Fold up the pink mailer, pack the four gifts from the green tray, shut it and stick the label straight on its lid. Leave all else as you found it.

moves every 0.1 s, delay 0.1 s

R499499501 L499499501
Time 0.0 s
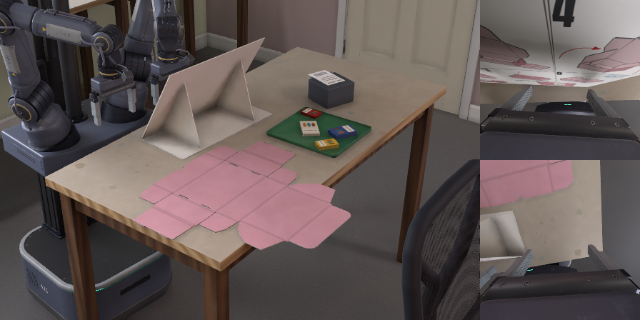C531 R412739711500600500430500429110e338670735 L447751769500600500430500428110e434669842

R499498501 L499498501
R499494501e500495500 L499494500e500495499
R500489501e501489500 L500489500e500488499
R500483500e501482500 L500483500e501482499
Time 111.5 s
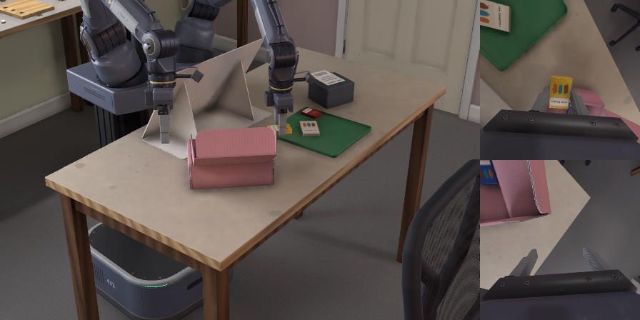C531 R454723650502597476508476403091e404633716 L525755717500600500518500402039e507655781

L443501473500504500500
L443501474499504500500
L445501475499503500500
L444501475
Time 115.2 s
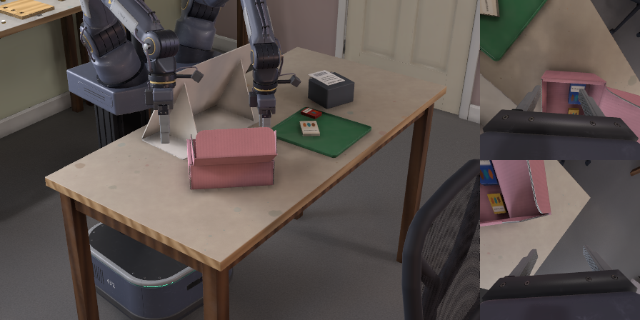C531 R454723650502597476508476403091e404633716 L524754720500600500509500400090e508652785

L538501558e526484536
L535501558500501500500e522485536
L535504560e521487537
L534506558500501500500e520491535
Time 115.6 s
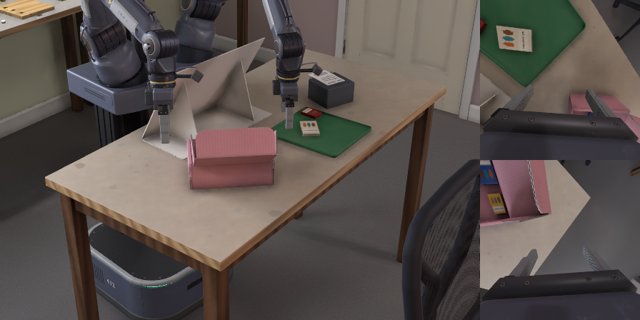C531 R454723650502597476508476403091e404633716 L540755744500600500507500400104e519645800

L534511558500502500500e519496533
L533513557e519500531
L528513549e516503525
L522511539e513504519
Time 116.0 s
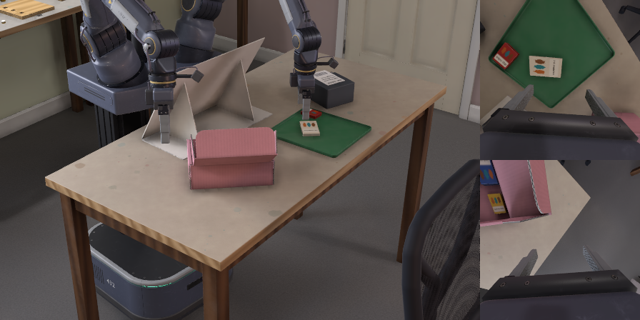C531 R454723651502597476508476403091e404633716 L553760766500600499505499400104e526644813

L513507524e509504511
L506503512e505502505
L502500504e502502500
Le500501499
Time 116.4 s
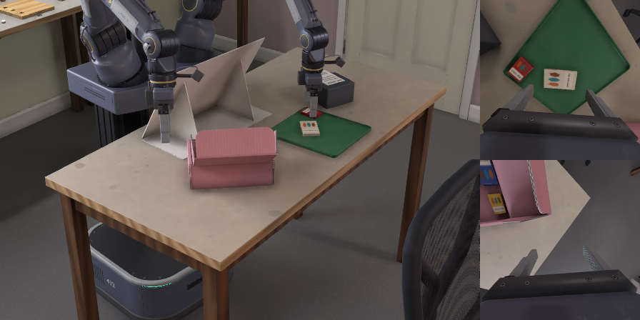C531 R454723650502597476508476403091e404633716 L557762773500600500505500400104e529645817

hold
hold
L500517501
L500534501
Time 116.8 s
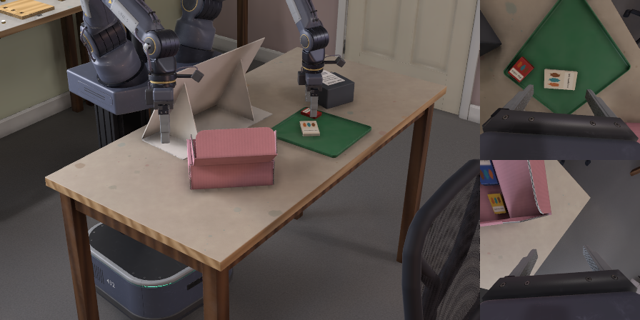C531 R454723651502597476508476403091e404633716 L557764772500600500505500400104e529646816

L499538501
L499530501
L500522501500500499500
L500516501
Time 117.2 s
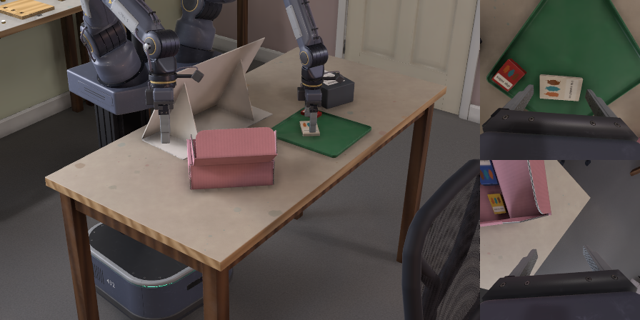C531 R454723650502597476508476403091e404633716 L557778773500600500506500400104e533654810

L499508500
L499502501
hold
L500499501500500500497
hold
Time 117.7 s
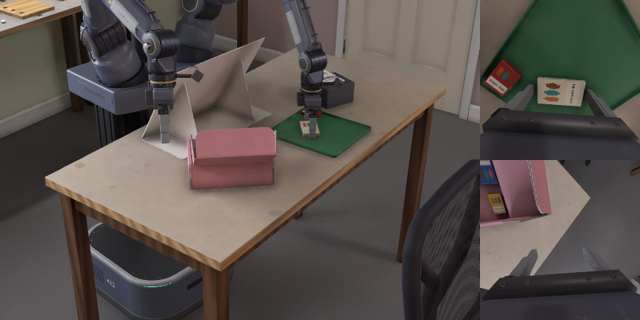C531 R454723650502597476508476403091e404633716 L557780773500600500505500400104e533656809

hold
L499500501500500500497
hold
L499499501500500500497
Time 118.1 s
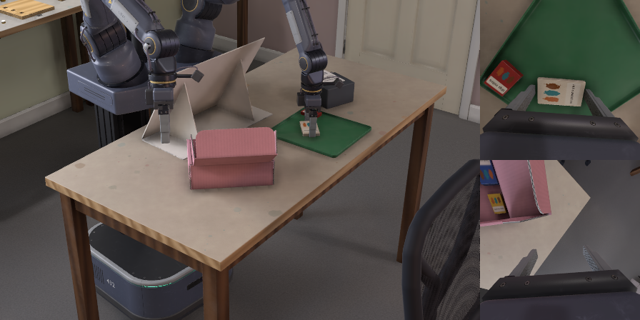C531 R454723650502597476508476403091e404633716 L557780773500600500505500400098e533656809

hold
L500499501500500500497
hold
L500500501500500500497
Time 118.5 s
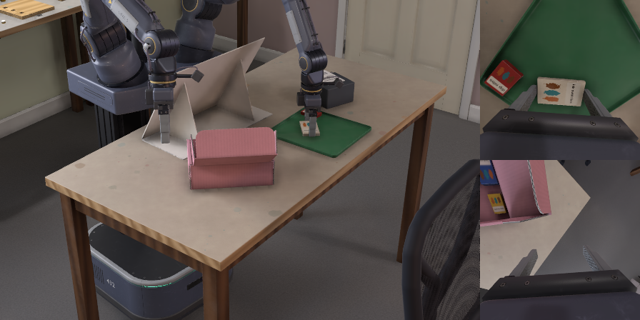C531 R454723650502597476508476403091e404633716 L557780773500600500505500400092e533656809

hold
L499499501500500500497
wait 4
L497475496500506500500
L494453490500513500500
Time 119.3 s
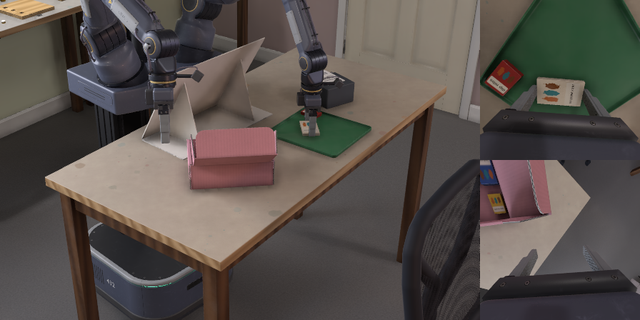C531 R454723650502597476508476403091e404633716 L557780773500600501505501400089e533654810

L486447477499522500500e486473512
L478459466500530500500e489485501
L472472455500535500500
L470482451500535500500
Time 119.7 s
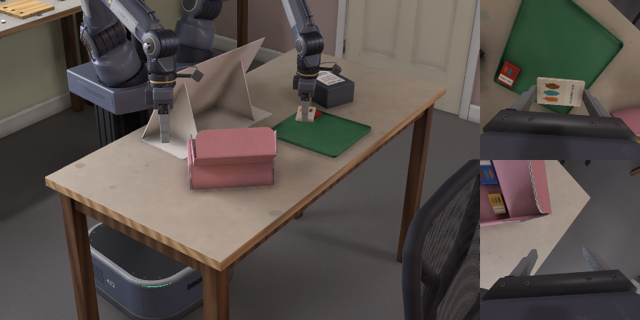C531 R454723651502597476508476403091e404633716 L551760762500600500470500405089e527646811

L468488450500535500500
L469489449500535500500
L468492449500535500500
L468494449499535500500
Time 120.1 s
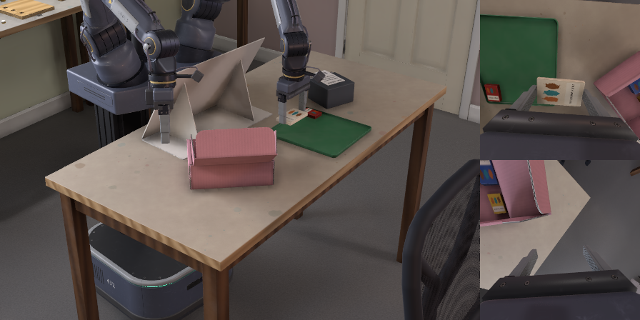C531 R454723650502597476508476403091e404633716 L538755741500600501428500431089e523650800

L466497450499534500500
L463499453500534500500
L455501462500529500500
L450501473499522500500e483511477
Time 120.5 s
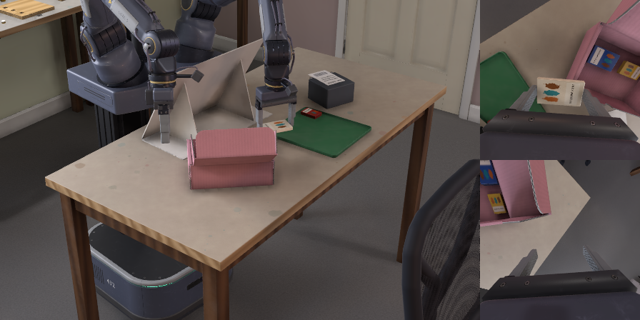C531 R454723650502597476508476403091e404633716 L523755720500600501404500473089e517658787

L452502485499512500500
L460502495
L473501500
L486500501500500500500
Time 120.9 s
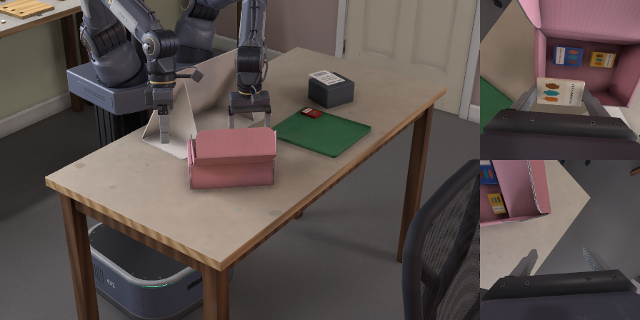C531 R454723650502597476508476403091e404633716 L504756715500600500401500488089e511658782

hold
hold
hold
hold
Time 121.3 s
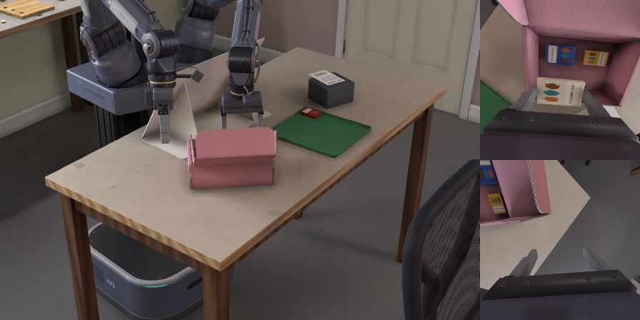C531 R454723650502597476508476403091e404633716 L503756715500600500401500489089e510658782

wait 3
L500519502
L500538502500501500500
L501546502
L501540501
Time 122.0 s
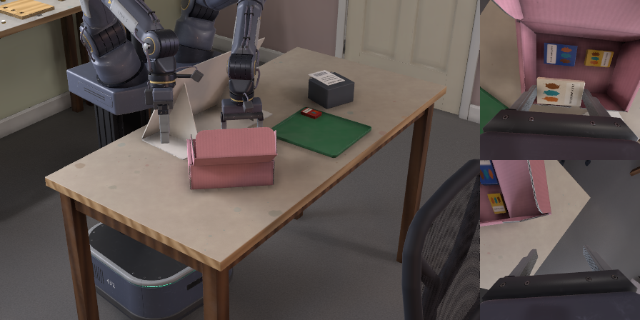C531 R454723650502597476508476403091e404633716 L503766715500600501401500489089e511665778

L500531501499500500500
L500523502
L500514501
L500509501500500500511
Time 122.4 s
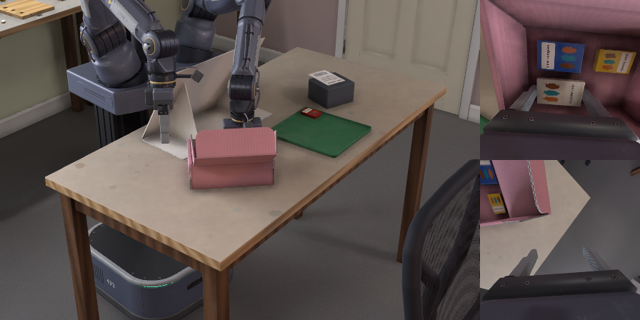C531 R454723650502597476508476403091e404633716 L503778715500600500401500489089e511671775

L500503501
hold
hold
hold
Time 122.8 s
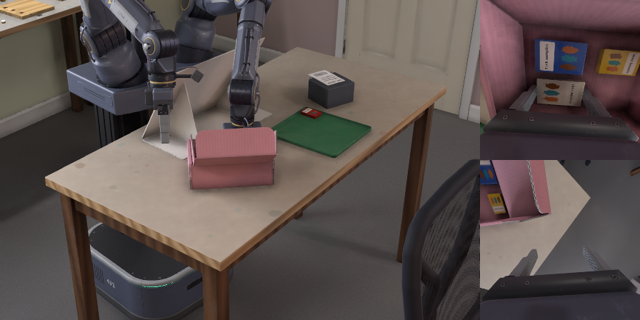C531 R454723650502597476508476403091e404633716 L503780715500600500401500489100e511672775

hold
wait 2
L500472501
L501446501e503469516
L507433501e505465521
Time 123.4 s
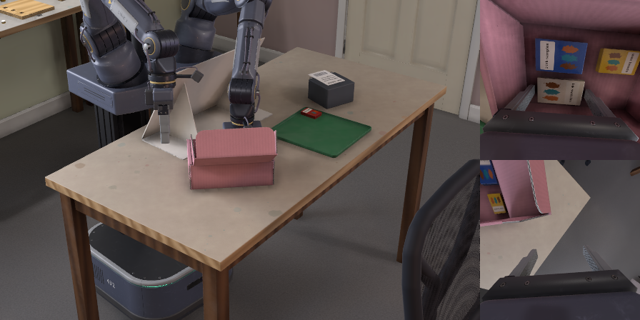C531 R454723650502597476508476403091e404633716 L503773714500600500401500489100e511665778

L517439503500498500500
L536462506500493500500
L551485512500488500497
L553499529500485500500
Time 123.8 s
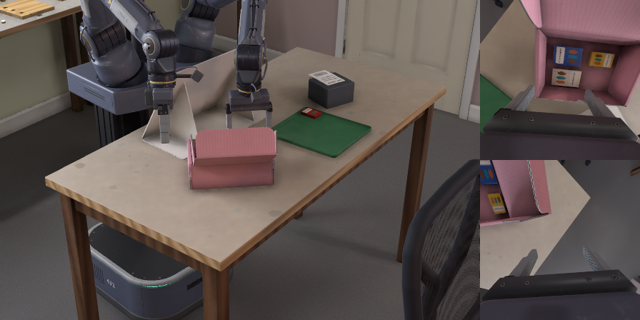C531 R454723650502597476508476403091e404633716 L513753716500600500401500483100e516657786

L544502546500485500500
L534501557500485500500
L529501561500485500497
L527501562500485500500e514482542
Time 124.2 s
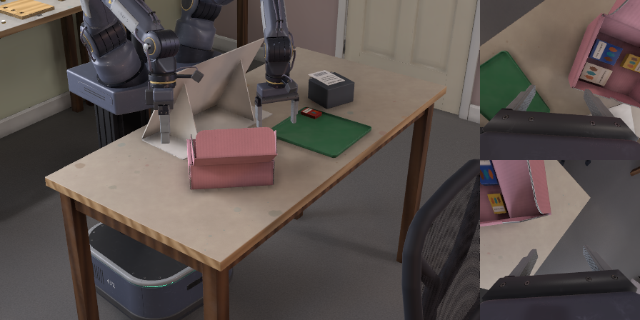C531 R454723650502597476508476403091e404633716 L531754734500600500407500462094e524650801

L528501564500484500497e513484543
L527502564500484500500
L527503563501485500497
L527506563501485500500
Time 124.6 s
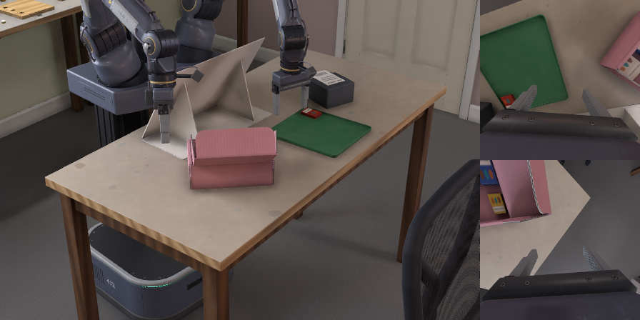C531 R454723650502597476508476403091e404633716 L542755760500600499418500442088e528643818

L527509562500485500497
L526511560500485500500
L525511559500486500497
L522510553500491500500
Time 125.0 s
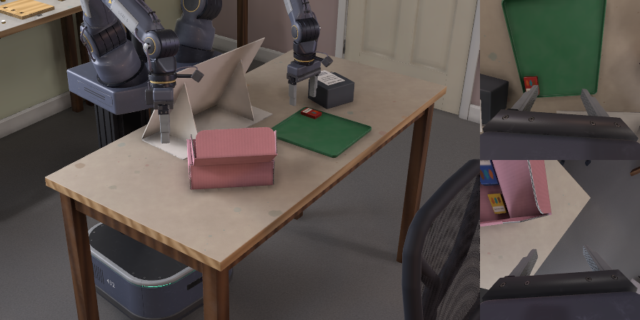C531 R454723651502597476508476403091e404633716 L554759784500600500432500426082e530641832

L518508542500497500497
L511505526
L505502513501500500497
L501500504
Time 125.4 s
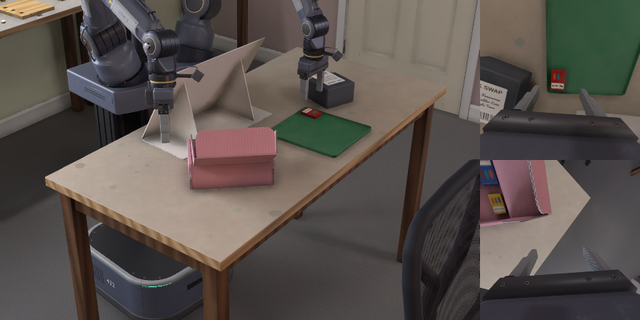C531 R454723651502597476508476403091e404633716 L561762799500600499436499423076e531641838

L500500501500500500497
hold
L499499501500500500497
hold
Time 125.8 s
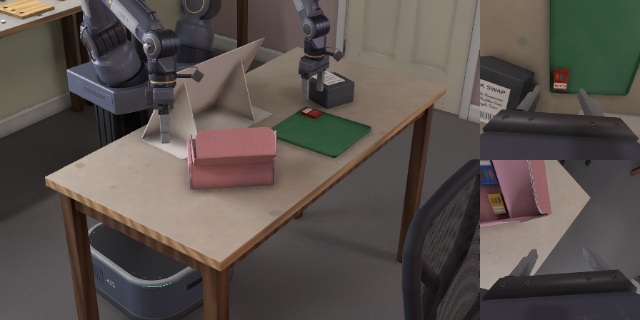C531 R454723651502597476508476403091e404633716 L561762800500600500436500423070e531642838

L499499500500500500497
hold
L500499500500500499497
hold
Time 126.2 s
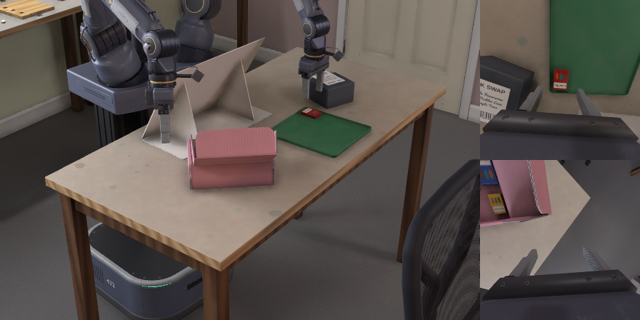C531 R454723651502597476508476403091e404633716 L561762800500600500437500423064e531641838

L499500501500500500497
L499500501
L499499501500500500497
hold
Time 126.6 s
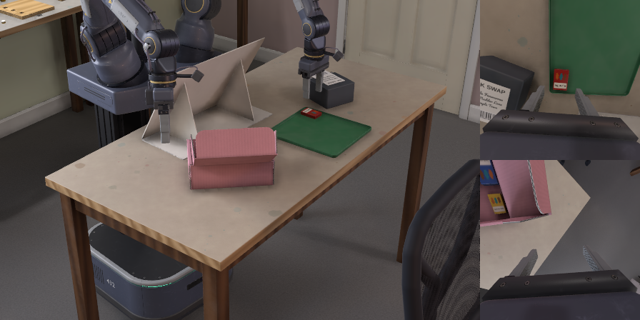C531 R454723651502597476508476403091e404633716 L561762800500600500437500423058e531641838

L499500501
L499514501
L498530501
L498536500
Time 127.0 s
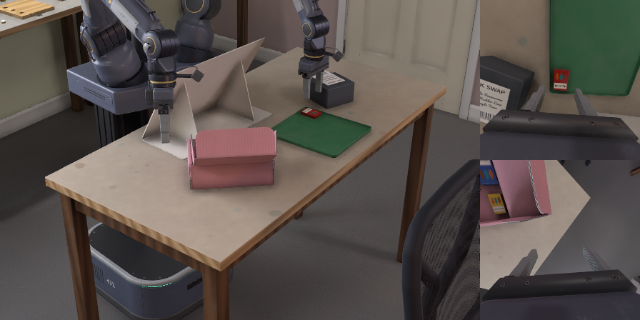C531 R454723651502597476508476403091e404633716 L561766800500600500436500423058e534645836

L499531500500500500497
L500520500
L499513501e507511498
L499506501
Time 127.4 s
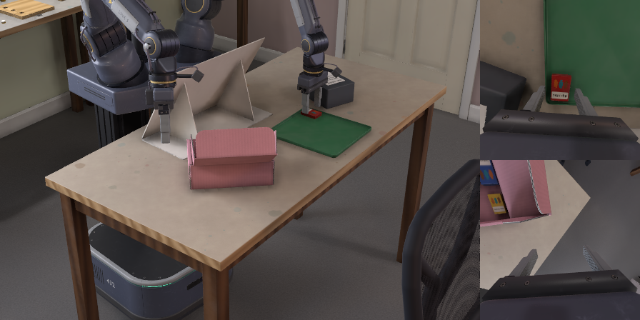C531 R454723651502597476508476403091e404633716 L561777800500600500436500423055e538651832

hold
L496500497
L493499492
L490499488
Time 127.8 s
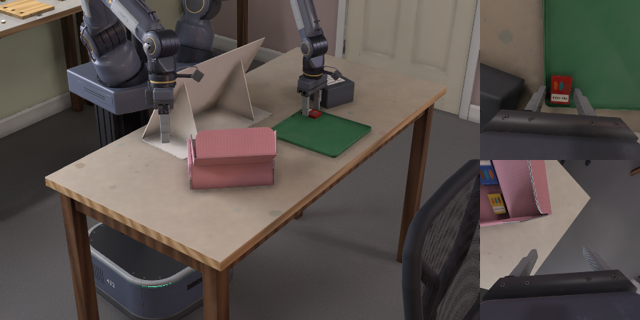C531 R454723651502597476508476403091e404633716 L560778799500600500436500423055e538652831

L490499488
L492500492
hold
L501499503
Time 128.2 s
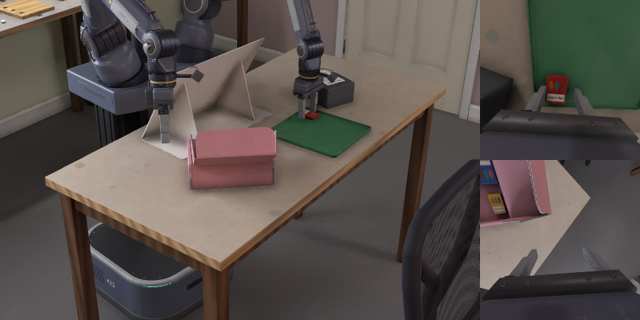C531 R454723650502597476508476403091e404633716 L556778795500600500436500423055e537651828

L504499506
L503502506
L501505503
L500505501
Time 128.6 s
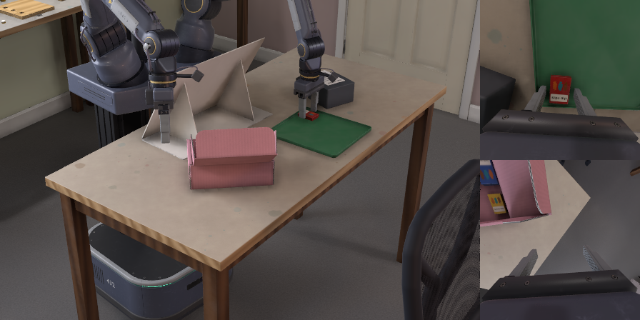C531 R454723651502597476508476403091e404633716 L558779797500600500436500423055e538652829

hold
hold
L499499501500500500497
hold
hold
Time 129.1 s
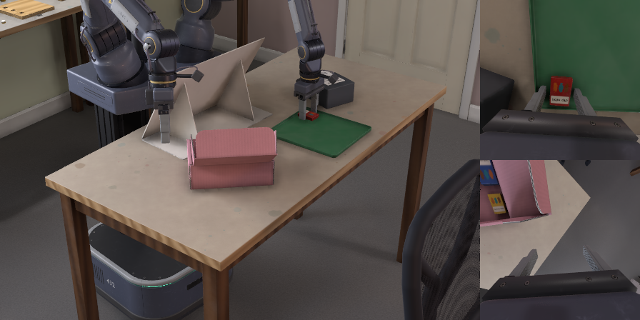C531 R454723651502597476508476403091e404633716 L558780797500600500436500423052e538653829

hold
L499499500500500500497
hold
L500499500500500500497
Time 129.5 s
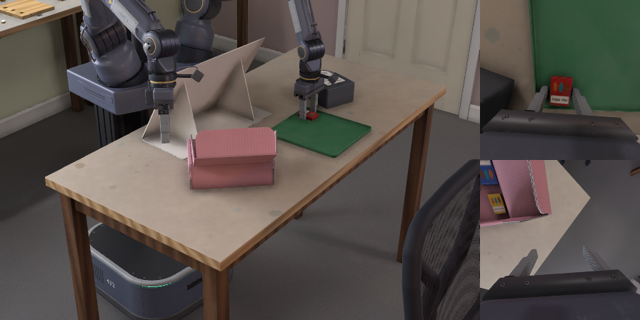C531 R454723651502597476508476403091e404633716 L558780796500600500436500423049e538652829

hold
L499500501499500500497
L499500501
L499499501500500500497
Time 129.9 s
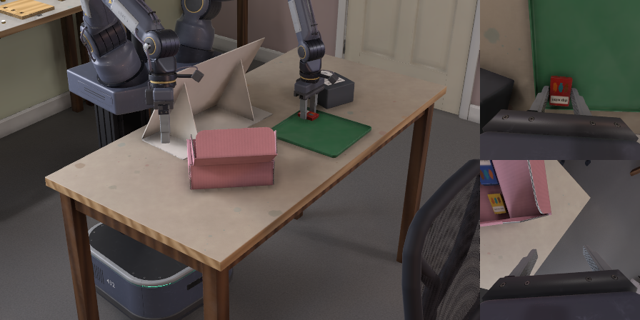C531 R454723651502597476508476403091e404633716 L558780797500600500436500423043e538653829

hold
L500499500500500500497
hold
hold
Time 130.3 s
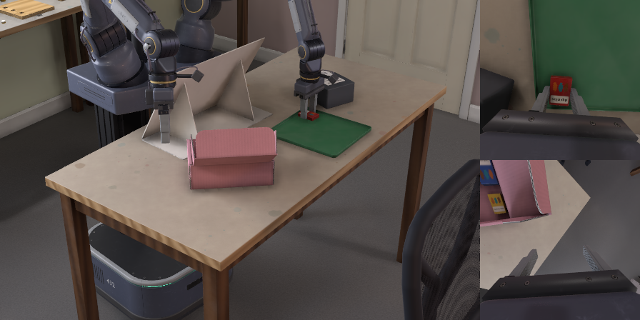C531 R454723651502597476508476403091e404633716 L558780796500600500436500423039e538653829

hold
hold
hold
L498500500
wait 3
L497475496
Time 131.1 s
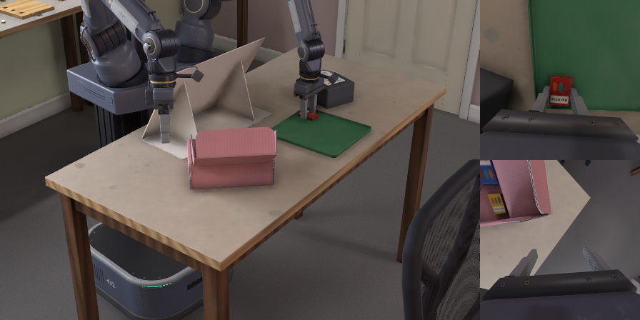C531 R454723651502597476508476403091e404633716 L558780796500600500436500423039e538653829

L494452489500502499500
L488447473500506499500
L481460459500511500500
L478475448500513501500
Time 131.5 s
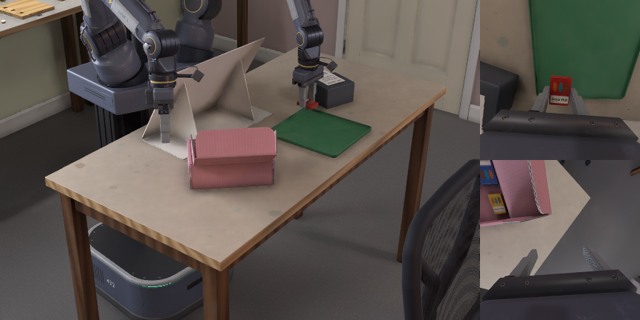C531 R454723651502597476508476403091e404633716 L553762786500600500430500428039e530642829

L476484443500513500500
L474490442500513500500
L474490441500514500500e497510467
L475491443500513500500
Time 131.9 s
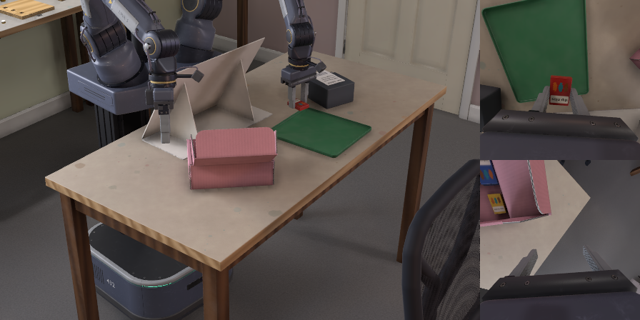C531 R454723650502597476508476403091e404633716 L544757765500600500419500441039e528643817

L475493443499513500500
L474495443499513500500
L474496441500513500500
L474497442500513500500
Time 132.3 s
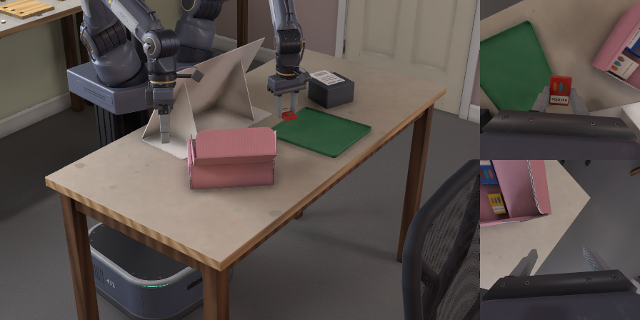C531 R454723650502597476508476403091e404633716 L533755741500600500410500457039e524650801

L471498443499513500500
L463500450499513500500
L454501458499513500500
L447501473500513500500e478509475
